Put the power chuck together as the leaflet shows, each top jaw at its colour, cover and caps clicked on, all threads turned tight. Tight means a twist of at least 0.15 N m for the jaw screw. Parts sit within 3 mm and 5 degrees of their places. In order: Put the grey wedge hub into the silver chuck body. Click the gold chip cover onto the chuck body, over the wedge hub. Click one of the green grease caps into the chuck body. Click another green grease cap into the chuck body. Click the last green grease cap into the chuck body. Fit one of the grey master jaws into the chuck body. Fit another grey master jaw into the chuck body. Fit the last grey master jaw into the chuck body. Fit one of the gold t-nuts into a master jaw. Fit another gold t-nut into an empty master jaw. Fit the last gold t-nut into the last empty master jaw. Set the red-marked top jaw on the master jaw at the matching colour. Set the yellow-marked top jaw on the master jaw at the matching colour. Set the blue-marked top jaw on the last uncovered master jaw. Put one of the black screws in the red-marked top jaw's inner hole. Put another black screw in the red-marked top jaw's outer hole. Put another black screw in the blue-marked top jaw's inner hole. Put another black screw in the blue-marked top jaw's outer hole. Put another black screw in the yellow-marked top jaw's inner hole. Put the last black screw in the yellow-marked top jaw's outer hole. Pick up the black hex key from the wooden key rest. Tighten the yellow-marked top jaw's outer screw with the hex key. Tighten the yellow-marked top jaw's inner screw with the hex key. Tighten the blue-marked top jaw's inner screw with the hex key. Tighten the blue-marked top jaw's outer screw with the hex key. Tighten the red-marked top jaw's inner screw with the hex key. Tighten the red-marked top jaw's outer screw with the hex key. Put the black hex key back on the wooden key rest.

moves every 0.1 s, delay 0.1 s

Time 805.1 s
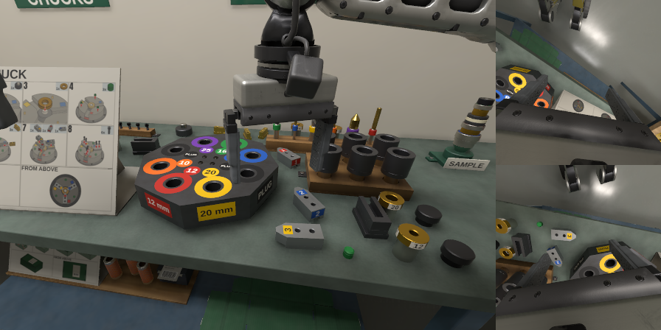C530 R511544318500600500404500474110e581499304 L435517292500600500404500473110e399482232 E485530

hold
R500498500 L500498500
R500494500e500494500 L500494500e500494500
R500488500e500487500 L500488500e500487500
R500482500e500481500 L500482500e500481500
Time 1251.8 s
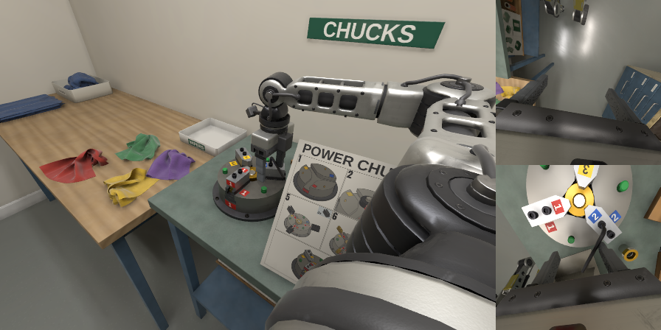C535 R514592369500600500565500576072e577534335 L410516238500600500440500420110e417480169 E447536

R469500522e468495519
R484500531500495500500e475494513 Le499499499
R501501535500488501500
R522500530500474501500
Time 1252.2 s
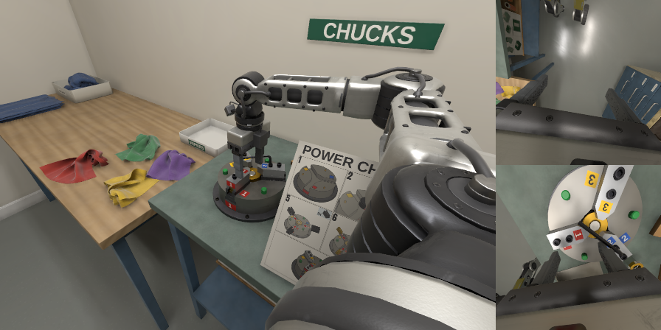C535 R502593376501600499562500578072e564533342 L410516238500600500440500420110e417480169 E447536

R541500520501459500500
R553500506501451500500
R555500494500449500500
R543500489500458500500
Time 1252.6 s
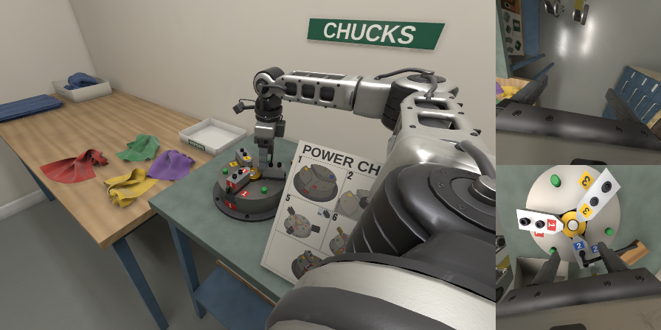C535 R516593385500600500515500599072e571534338 L410516238500600500440500420110e417480169 E447536

R527500488500471500500e522505482
R506501496500484500500e505504495
R488501507499494501487
R478500513499499502500
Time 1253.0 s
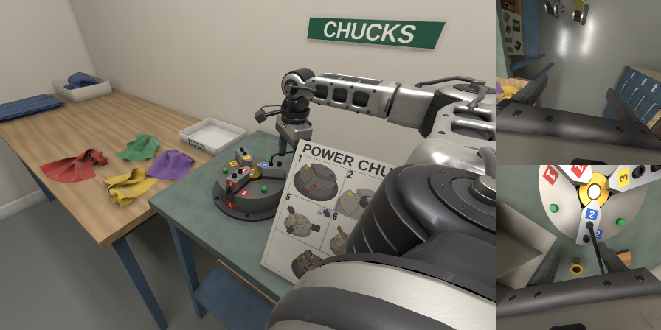C535 R528592382499600500469500595072e580535332 L410516238500600500440500420110e417480169 E447536

R477500514499501502474
R484500509
R493500503500500501466
hold
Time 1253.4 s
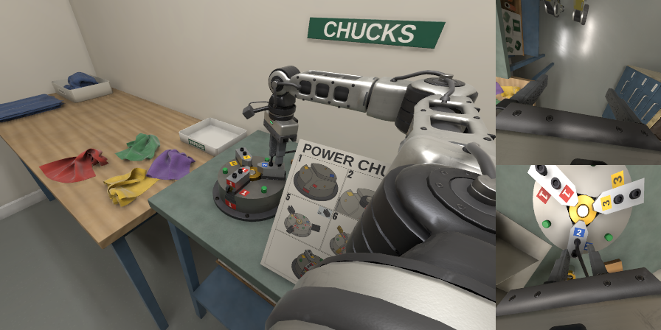C535 R520592387497600499469500595034e573534337 L410516238500600500440500420110e417480169 E447536

hold
hold
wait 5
R501500500501500498500
R501499500501500496500
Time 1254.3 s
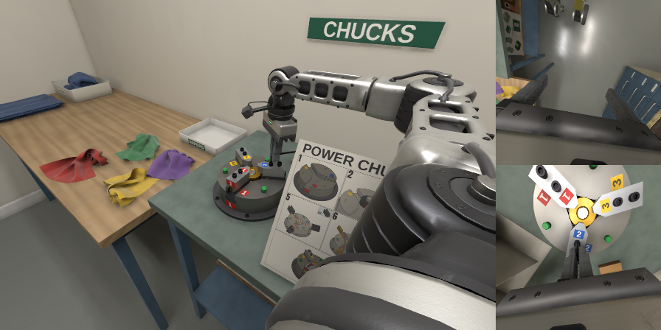C535 R520592386496600499468500595005e573534337 L410516238500600500440500420110e417480169 E447536

R502499500
R503500500
R503500500501500499500
hold
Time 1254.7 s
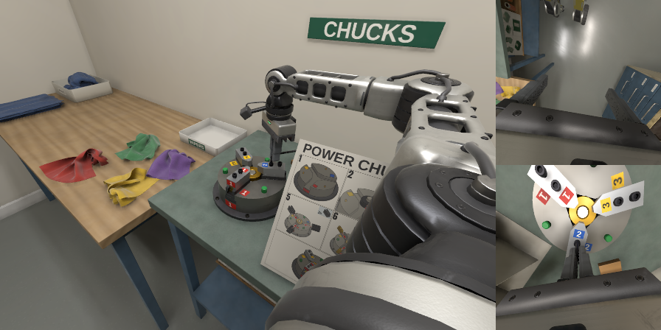C535 R520592386499600499468500595005e573534337 L410516238500600500440500420110e418480169 E447536

R500500500
hold
hold
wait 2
R500501500500507500500
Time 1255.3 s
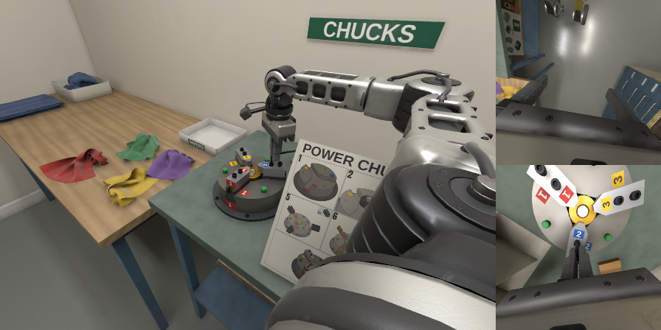C535 R520592386500600500468500595005e573534337 L410516238500600500440500420110e417480169 E447536

R500502499500516500500
R500502499500522500500
R500502498500524500500
R500502498500526500500
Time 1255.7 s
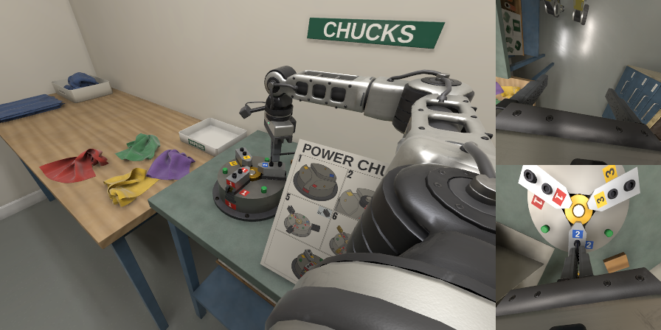C535 R520592386500600500487500599005e573534337 L410516238500600500440500420110e417480169 E447536

R500502498500526501500
R500502498500526501500
R499502498500526500500
R499502498500520500500
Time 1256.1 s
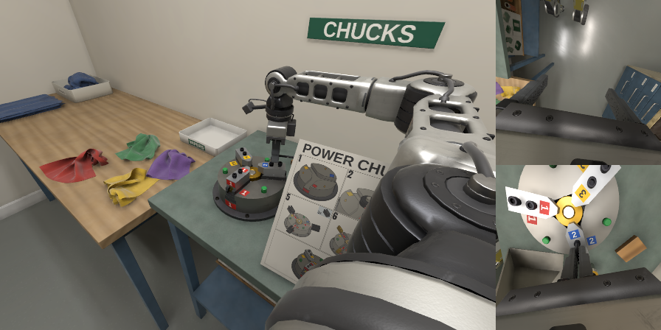C535 R520592385500600500523500597005e573534337 L410516238500600500440500420110e417480169 E447536

R499502499500513500500
R500502499500510500500
R500502499500510500500
R500502499500510500500
